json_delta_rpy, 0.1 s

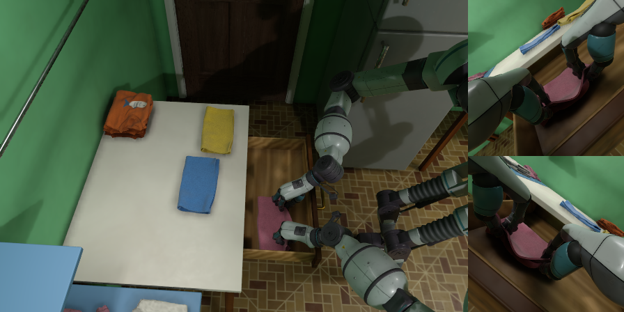R 640 74 699, 16 7 -98, 96 22 17, 2, tips 22 46 153, 31 68 155, 6 69 153. L 637 218 702, 15 -7 -99, -96 22 -16, 2, tips 23 -44 153, 30 -67 155, 6 -67 154. Base. Camera 817 755 1963, 3 -59 -81, -100 -7 1

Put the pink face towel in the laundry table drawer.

{"right": {"position": {"x": -0.9, "y": 0.0, "z": 0.0}, "rotation": {"roll": -0.5, "pitch": 0.1, "yaw": 0.5}, "grip": 0.00, "thumb": {"thumb_x": -1.5, "thumb_y": -10.4, "thumb_z": 4.4}, "index": {"index_x": 0.5, "index_y": 8.8, "index_z": 3.8}, "middle": {"middle_x": -0.4, "middle_y": 6.7, "middle_z": 2.1}}, "left": {"position": {"x": -0.1, "y": 0.0, "z": 0.8}, "grip": 0.00, "thumb": {"thumb_x": -0.8, "thumb_y": 10.6, "thumb_z": 4.7}, "index": {"index_x": 0.5, "index_y": -9.9, "index_z": 4.4}, "middle": {"middle_x": -0.2, "middle_y": -7.5, "middle_z": 2.3}}}
